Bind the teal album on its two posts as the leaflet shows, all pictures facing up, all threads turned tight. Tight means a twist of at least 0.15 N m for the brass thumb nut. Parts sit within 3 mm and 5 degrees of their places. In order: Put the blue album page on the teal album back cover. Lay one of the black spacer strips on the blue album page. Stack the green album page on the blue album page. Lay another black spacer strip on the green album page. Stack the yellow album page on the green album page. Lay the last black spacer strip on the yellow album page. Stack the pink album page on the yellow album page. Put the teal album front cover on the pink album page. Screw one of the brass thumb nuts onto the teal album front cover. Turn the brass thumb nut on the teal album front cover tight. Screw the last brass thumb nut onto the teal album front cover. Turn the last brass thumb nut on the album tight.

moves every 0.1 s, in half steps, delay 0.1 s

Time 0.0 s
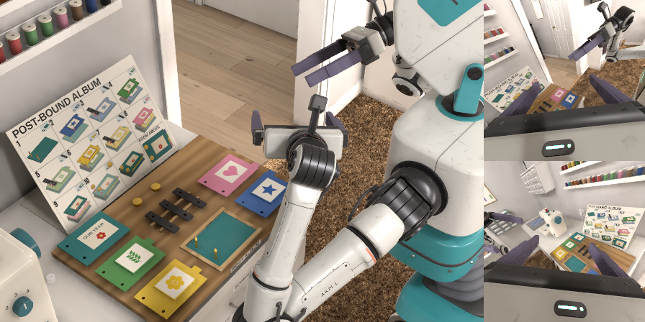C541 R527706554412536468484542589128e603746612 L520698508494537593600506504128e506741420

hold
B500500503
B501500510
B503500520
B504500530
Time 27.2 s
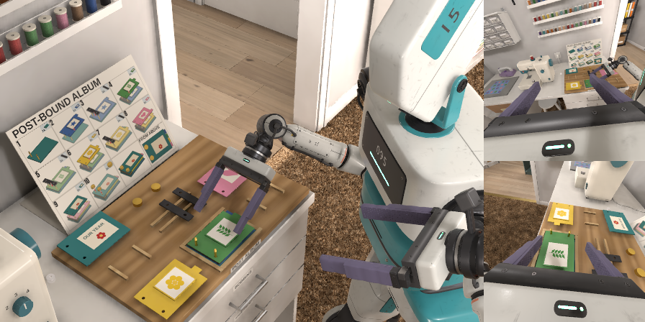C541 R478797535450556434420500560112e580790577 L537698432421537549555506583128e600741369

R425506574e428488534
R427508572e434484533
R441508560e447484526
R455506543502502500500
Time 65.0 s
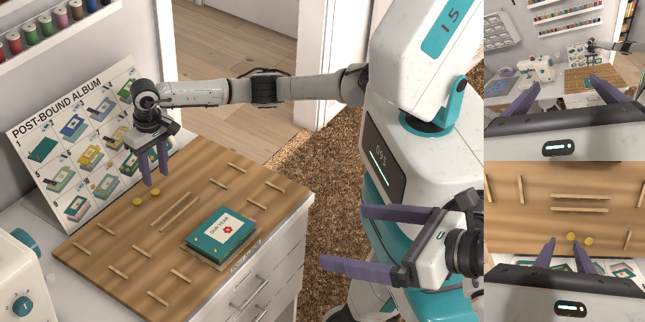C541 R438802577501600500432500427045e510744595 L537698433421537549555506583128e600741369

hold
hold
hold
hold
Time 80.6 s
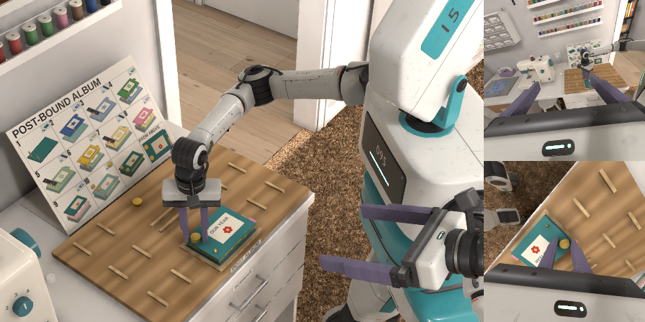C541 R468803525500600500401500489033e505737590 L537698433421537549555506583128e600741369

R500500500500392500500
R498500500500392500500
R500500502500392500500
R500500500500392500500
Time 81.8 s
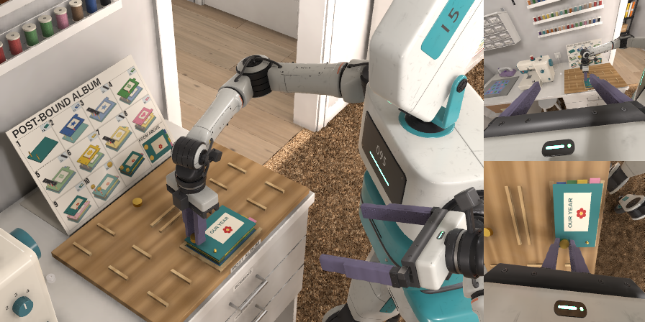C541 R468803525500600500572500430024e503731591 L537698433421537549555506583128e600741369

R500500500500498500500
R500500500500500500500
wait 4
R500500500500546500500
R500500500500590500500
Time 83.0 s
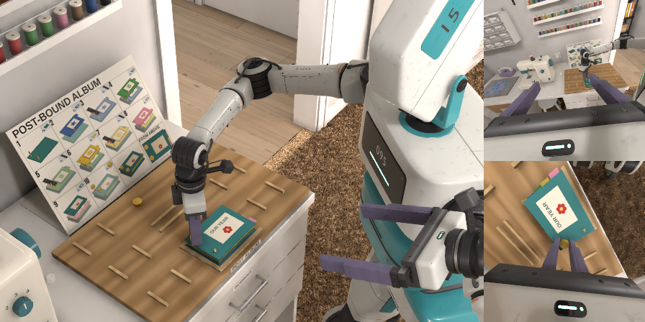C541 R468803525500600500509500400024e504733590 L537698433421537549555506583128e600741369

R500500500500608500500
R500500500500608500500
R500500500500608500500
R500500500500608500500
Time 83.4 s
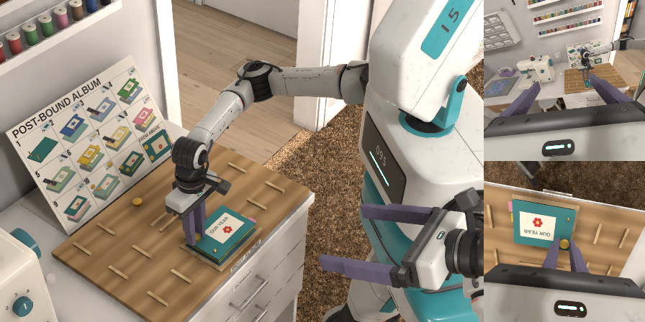C541 R467803525500600500434500425024e504735590 L537698433421537549555506583128e600741369

R500500500500608500500
R500500500500608500500
R502500500500608500500
R502500500500608500500
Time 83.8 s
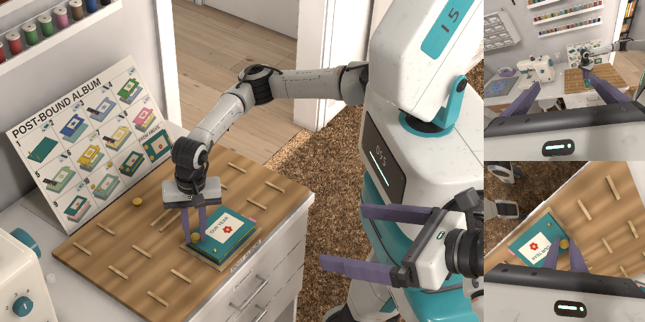C541 R467803524500600500400500497024e505737590 L537698433421537549555506583128e600741369

R500500500500606500500
R500500500500606500500
R500500500500608500500
R500500500500608500500
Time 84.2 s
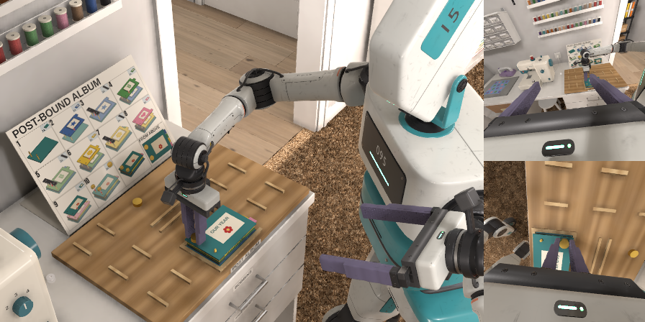C541 R468803525500600500429500571024e506740589 L537698433421537549555506583128e600741369

R500500500500608500500
R500500500500608500500
R500500500500608500500
R500500498500608500500
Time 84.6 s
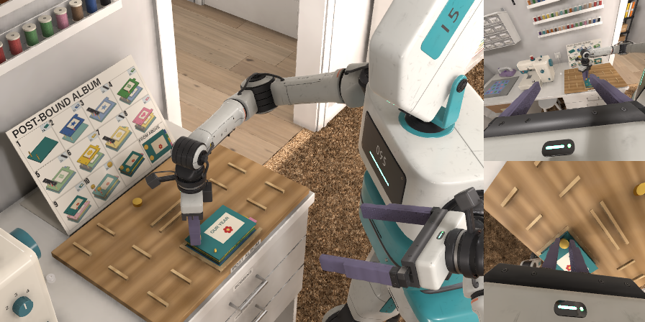C541 R467803525500600500503500600024e506743589 L537698433421537549555506583128e600741369

R500500498500608500500
R500500500500608500500
R500500500500608500500
R500500500500608500500
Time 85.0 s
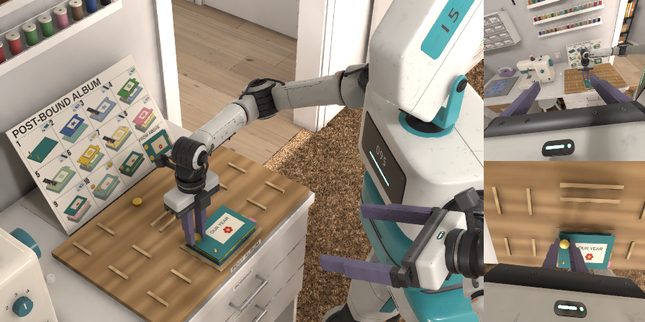C541 R467803525500600500575500566024e507747587 L537698433421537549555506583128e600741369

R500500500500608500500
R500500500500602500510
R500500500500570500509
R500500500500534500500
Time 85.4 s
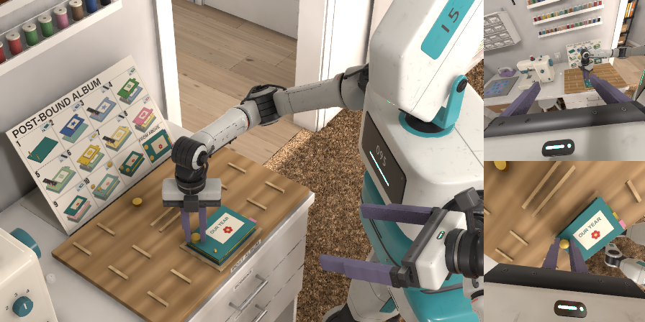C541 R468803525500600500600500492024e509750586 L537698433421537549555506583128e600741369

R500500500500512500500
hold
R500500500500500500500
hold
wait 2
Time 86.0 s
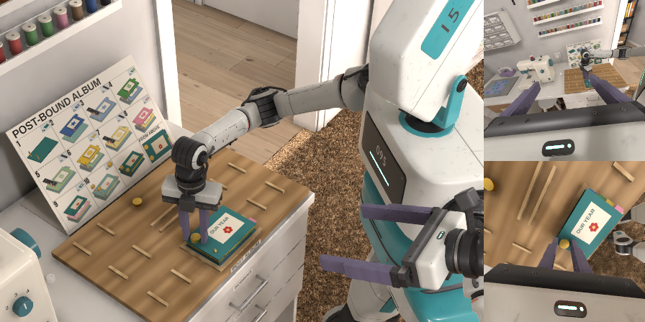C541 R467803525500600500597500476033e509751585 L537698433421537549555506583128e600741369

hold
R500500500500454500500
R500500500500410500500
R500500500500394500500
R500500500500392500500
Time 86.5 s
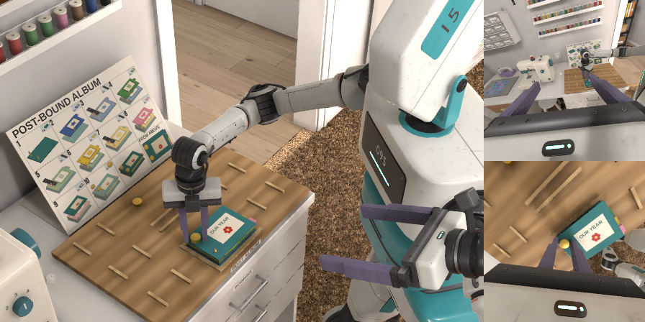C541 R468803525500600500598500519033e508749586 L537698433421537549555506583128e600741369

R500500500500392500500
R500500500500392500500
R500500500500392500500
R500500500500392500500
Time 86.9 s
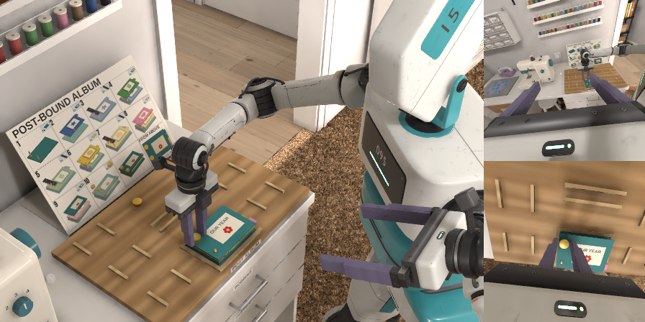C541 R468803525500600500553500585033e507745588 L537698433421537549555506583128e600741369

R500500500500392500500
R500498500500394500500
R500498500500394498500
R500500500500392498500
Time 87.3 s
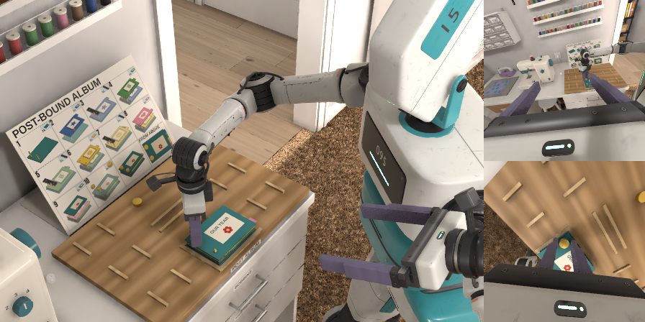C541 R468803525500600501475499597033e506742589 L537698433421537549555506583128e600741369

R500500500498392500500
R500500500498392500500
R500500500500392500500
R500500500500392500500
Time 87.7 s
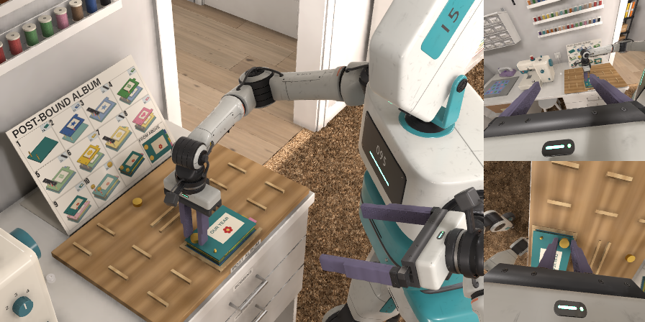C541 R468803525500600500412500547033e505739590 L537698433421537549555506583128e600741369

R500500500500392500500
R498500500500392500500
R500500500500392498500
R500500500500392498500
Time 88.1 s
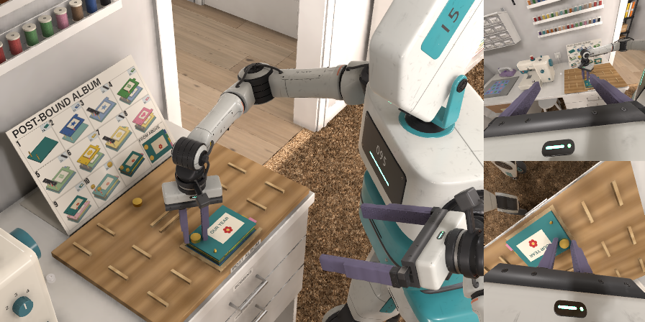C541 R467803525500600500405500468033e504736590 L537698433421537549555506583128e600741369

R500500500500394500500
R500500500500394500500
R500500500500392500500
R500498500500392500500
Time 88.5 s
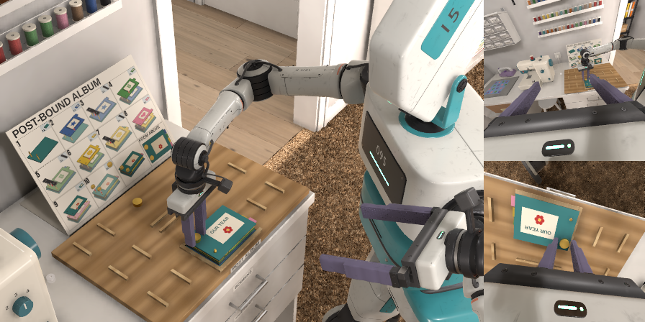C541 R467803525500600500458500409033e504734590 L537698433421537549555506583128e600741369

R502500500500392500500
R500500500500392500500
R498500500500392500500
R500500500500398498479
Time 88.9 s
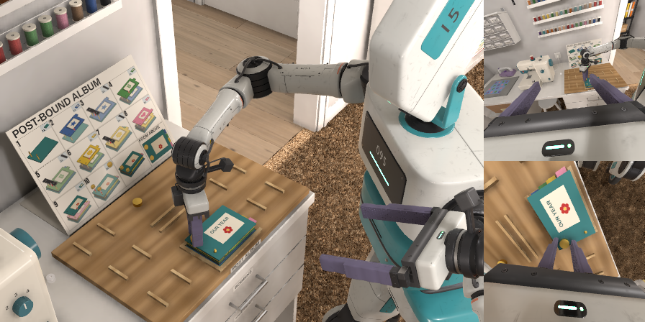C541 R467803525500600500538500407033e504732591 L537698433421537549555506583128e600741369

R500500500500430498500
R500500500500464500500
hold
hold
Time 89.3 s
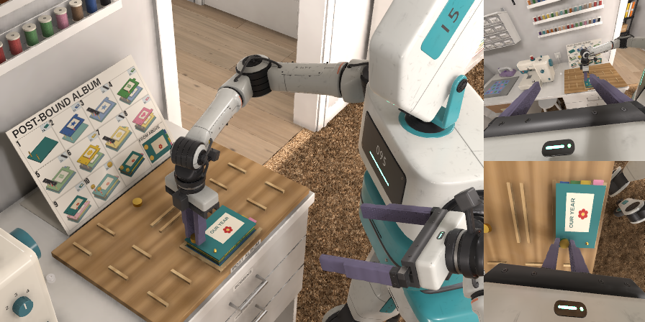C541 R467803525500600500574500433023e503731590 L537698433421537549555506583128e600741369

hold
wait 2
R500500500500544500500
R500500500502590500500
R500500500502606500500
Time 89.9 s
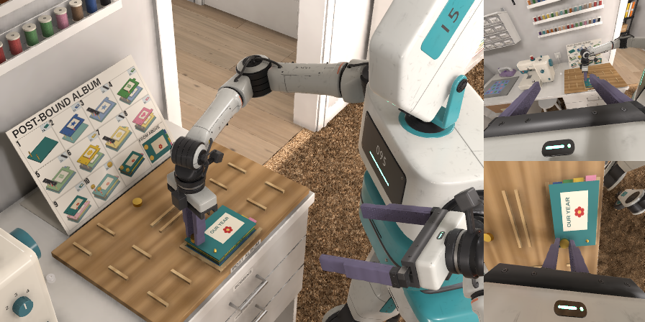C541 R468803525500600500557500418023e503731591 L537698433421537549555506583128e600741369

R500500500500608500500
R500500500500608502500
R500500500502608500500
R500500500502608500500
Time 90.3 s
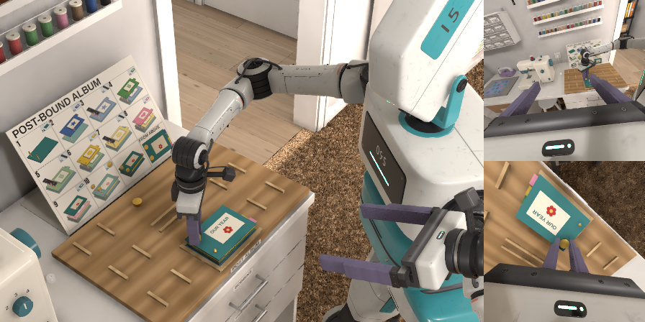C541 R468803525500600500479500402023e504733591 L537698433421537549555506583128e600741369

R500500500500608500500
R500500500500608500500
R500500500500608500500
R500500500500608500500
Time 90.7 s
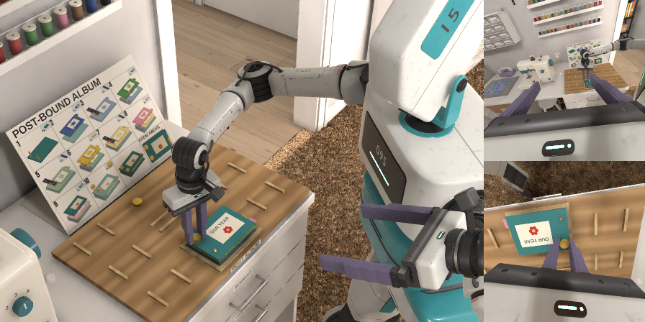C541 R468803525500600500414500448023e504735590 L537698433421537549555506583128e600741369

R500500500500608500500
R500500500500608500500
R500500500500608500500
R500500500500608500500
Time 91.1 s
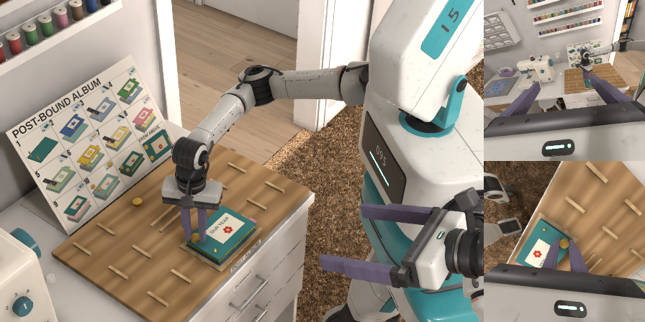C541 R468803525500600500404500527023e505738590 L537698433421537549555506583128e600741369

R500500500500608500500
R500500500500608500500
R500500500500608500500
R500500500500608500500
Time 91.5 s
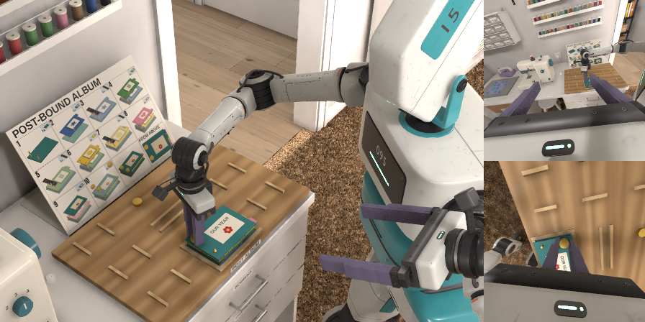C541 R468803525500600500454500589023e505740589 L537698433421537549555506583128e600741369

R500500498500608500500
R500500498500608500500
R500500500500608500500
R500500500500608500500
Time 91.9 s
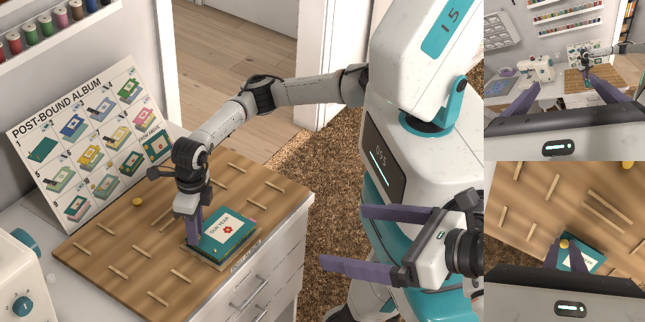C541 R467803525500600500534500594023e506743588 L537698433421537549555506583128e600741369

R500500500500608500500
R500500500500606500500
R500500498500606500500
R500500500500608500500
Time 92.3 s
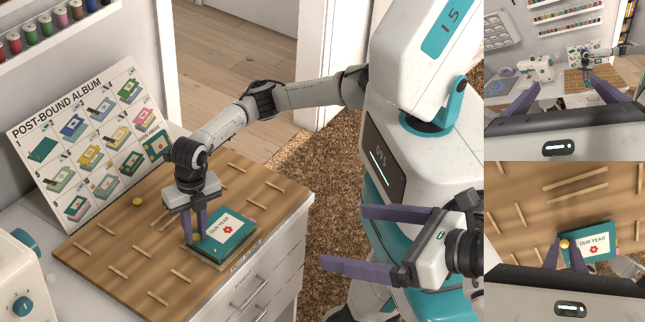C541 R467803525500600500591500541023e508747587 L537698433421537549555506583128e600741369

R500500500502602500510
R500500500502570500500
R500500500500536500500
R500500500500514500500
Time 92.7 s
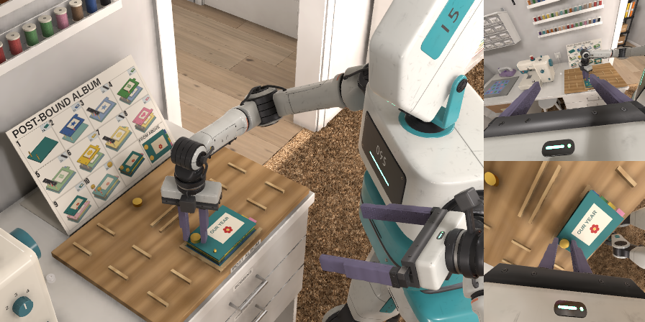C541 R467803525500600500598500479033e508750586 L537698433421537549555506583128e600741369

hold
hold
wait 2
R500500500500454500500
R500500500500408500500
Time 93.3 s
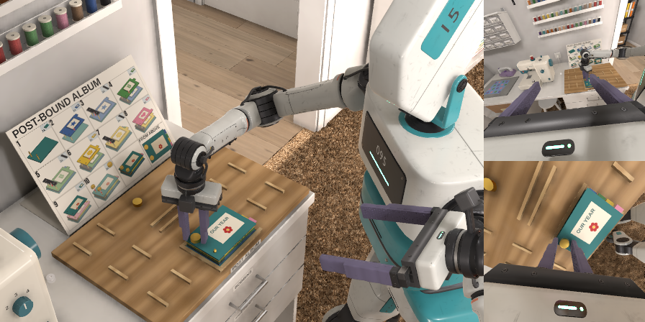C541 R467803525500600500597500476033e509750585 L537698433421537549555506583128e600741369

R500500500500394500500
R502500500498392500500
R500500500498392500500
R500500500500392500500
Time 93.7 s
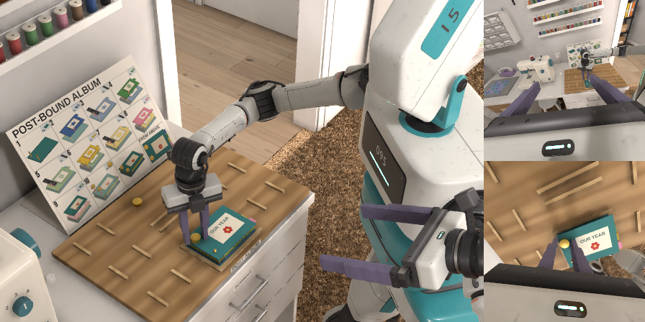C541 R468803525500600500588500548033e507747587 L537698433421537549555506583128e600741369

R500500500500392500500
R500498500500392500500
R500500500500392500500
R500500500500392500500
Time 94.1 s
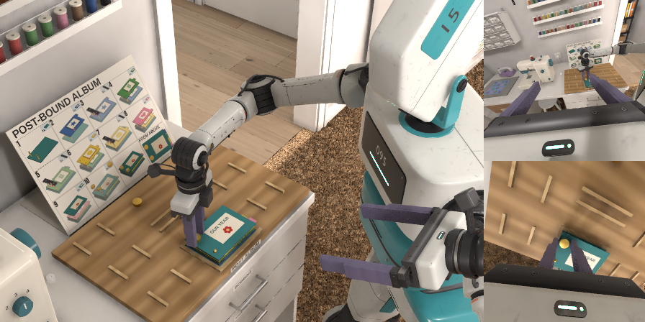C541 R468803525500600500525500597033e506743588 L537698433421537549555506583128e600741369

R500500500500392500500
R500500500498392500500
R500500500500392498500
R500500500500392500500
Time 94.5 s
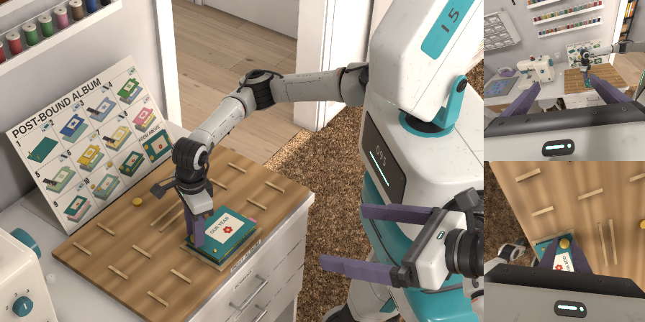C541 R468803525500600500446500584033e505740589 L537698433421537549555506583128e600741369

R500500498500392500500
R500500500500394500500
R498498500500394500500
R500500502500392498500
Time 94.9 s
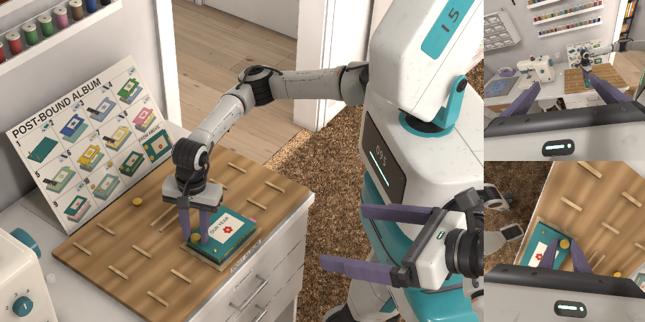C541 R468803524500600500402500518033e505737590 L537698433421537549555506583128e600741369

R500500500500392498500
R500500500500392500500
R500500500500392500500
R500500500500392500500
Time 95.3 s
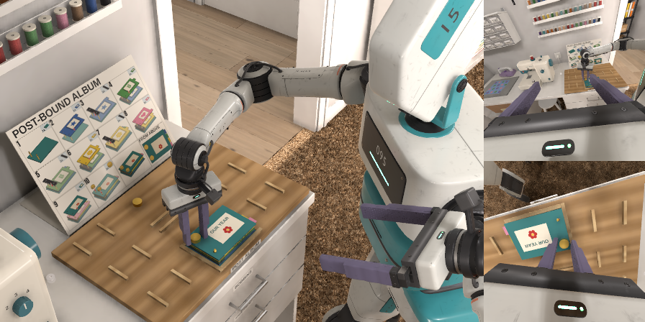C541 R467803525500600500419500441033e504735590 L537698433421537549555506583128e600741369

R500500500500392500500
R502500500500392498500
R500500500500392498500
R498500500500392500500
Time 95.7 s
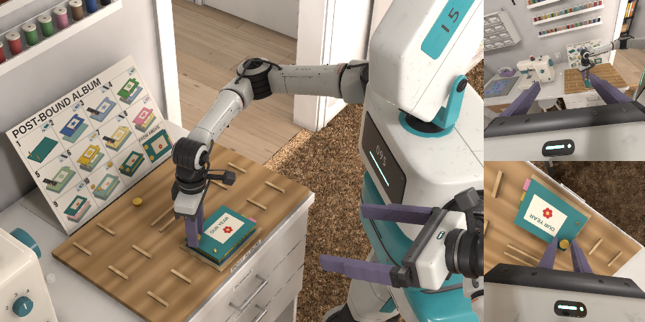C541 R468803525500600500488500401033e504733590 L537698433421537549555506583128e600741369

R500500500500392500500
R502500500500398500479
R500500500500430500500
R500500500500464500500
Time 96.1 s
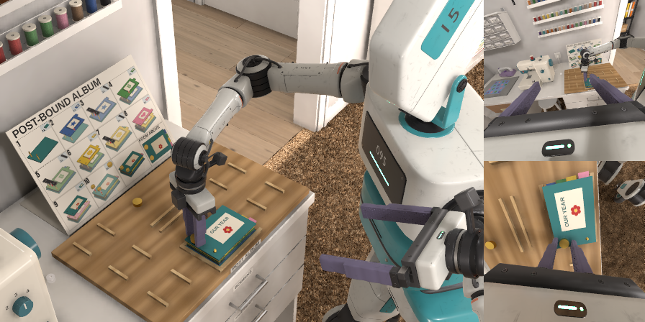C541 R468803525500600500563500422033e503731591 L537698433421537549555506583128e600741369

hold
hold
R500500500500500500500
hold
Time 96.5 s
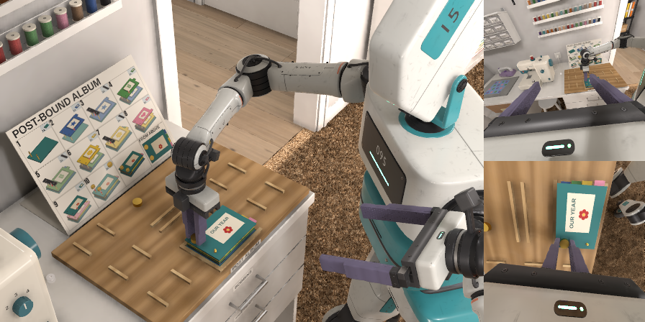C541 R468803525500600500575500434024e503731591 L537698433421537549555506583128e600741369

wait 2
R500500500500546500500
R500500500500590500500
R498500500500606500500
R498500500500608500500
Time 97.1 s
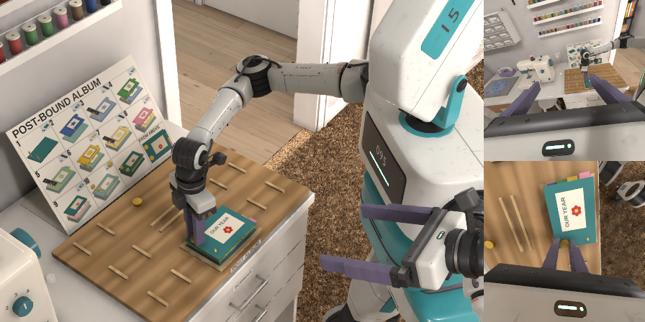C541 R468803525500600500549500413024e503732591 L537698433421537549555506583128e600741369

R500500500500608500500
R500500500500608500500
R500500500500608500500
R500500500500608500500
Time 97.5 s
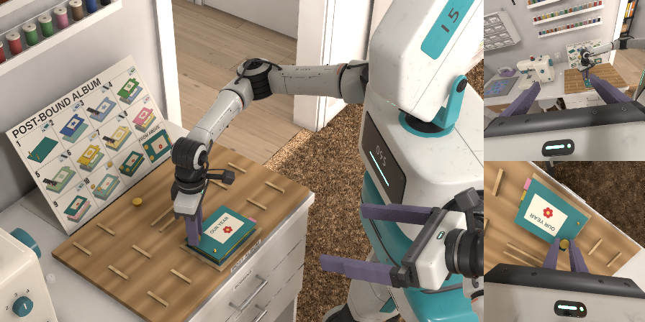C541 R467803525500600500470500405024e504734590 L537698433421537549555506583128e600741369

R500500500500608500500
R500500500502608500500
R500500500502608500500
R502500500500608500500
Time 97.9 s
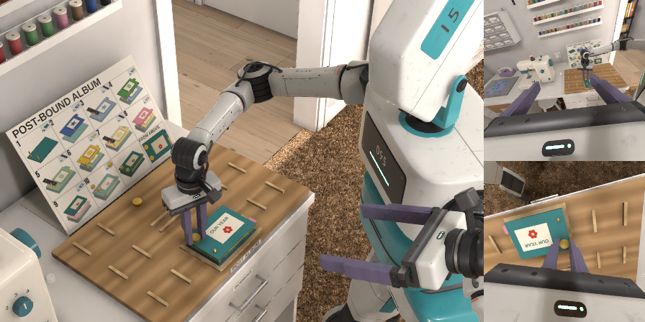C541 R467803525500600500410500457024e504736590 L537698433421537549555506583128e600741369

R502500500500608500500
R500500500500608500500
R500500500500608500500
R500500500500608500500
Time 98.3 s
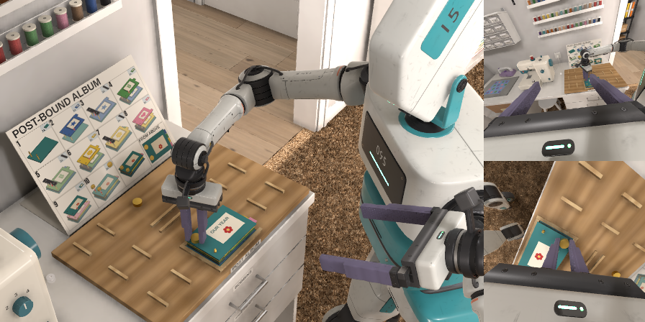C541 R468803525500600500407500536024e505738590 L537698433421537549555506583128e600741369

R500500500500608500500
R500500500500608500500
R500500500500608500500
R500500500500608500500
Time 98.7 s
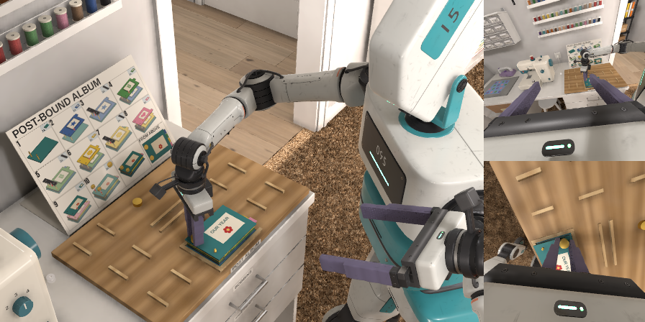C541 R468803525500600500463500593024e506741589 L537698433421537549555506583128e600741369

R500500500500608500500
R500500498500608500500
R500500498500608500500
R500500500500608500500
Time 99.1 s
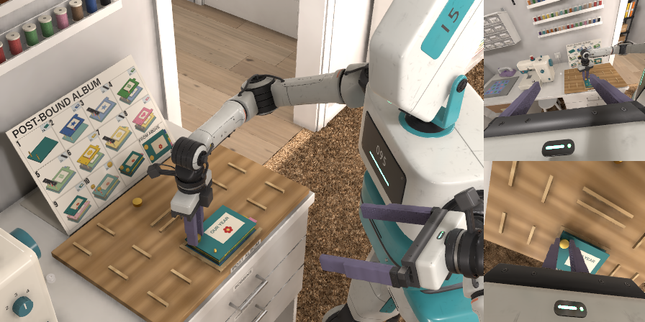C541 R468803525500600500542500591024e507744588 L537698433421537549555506583128e600741369

R500500500500608500500
R500500500502608500500
R500500500500608500500
R500500500500602500510
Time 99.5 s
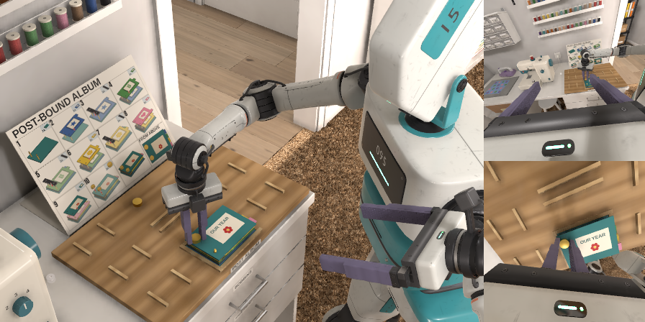C541 R467803525500600500595500531024e508748587 L537698433421537549555506583128e600741369

R500500500500570500500
R500500500500536500500
hold
hold
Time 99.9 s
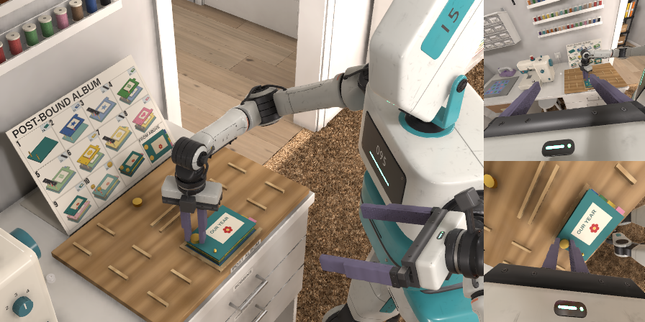C541 R467803525500600500597500477027e509750586 L537698433421537549555506583128e600741369

R500500500500500500500
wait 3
R500500500500454500500
R500500500500408500500
R500500500500394500500
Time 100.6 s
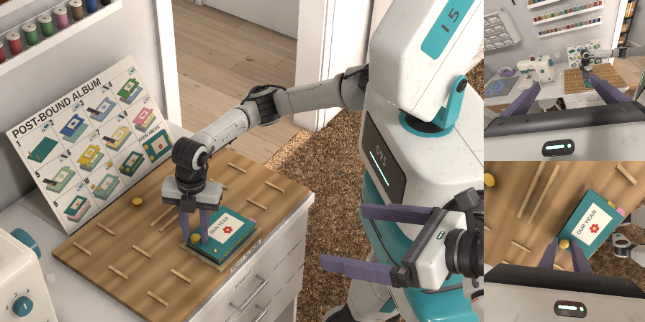C541 R467803525500600500599500490034e508750586 L537698433421537549555506583128e600741369

R500500500500394500500
R500500500500392500500
R500498500500392500500
R500500500500392500500
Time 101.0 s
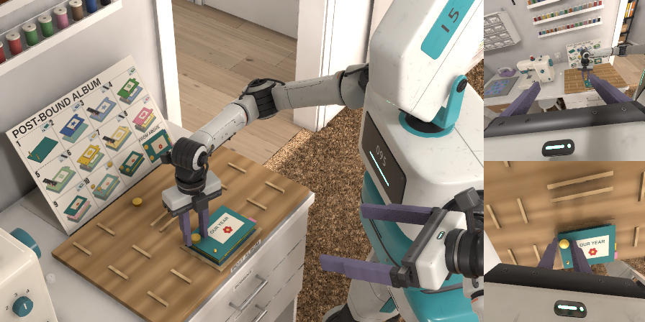C541 R467803525500600500576500565034e507746588 L537698433421537549555506583128e600741369

R500500500500392500500
R500500500500392500500
R500498500500392500500
R500500500500392500500
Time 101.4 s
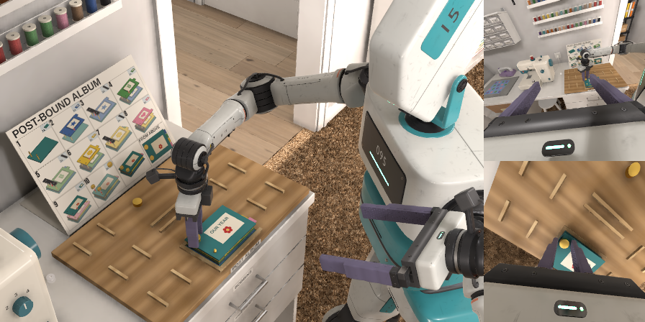C541 R467803525500600500504500600034e506742589 L537698433421537549555506583128e600741369

R500500500500392500500
R502500500500392498500
R500500500500392498500
R498500500498392500500
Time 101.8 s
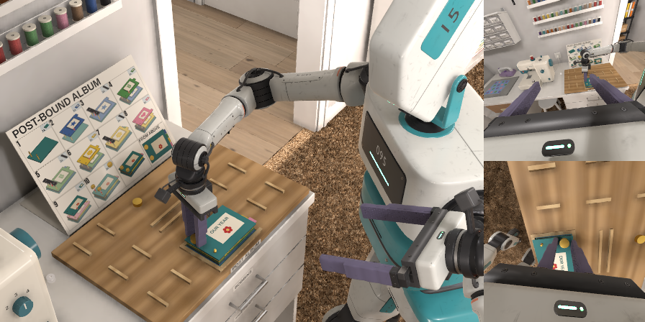C541 R468803525500600501430500571034e505739589 L537698433421537549555506583128e600741369

R500500500498392500500
R500498500500392500500
R500500500500392500500
R500500500500392500500
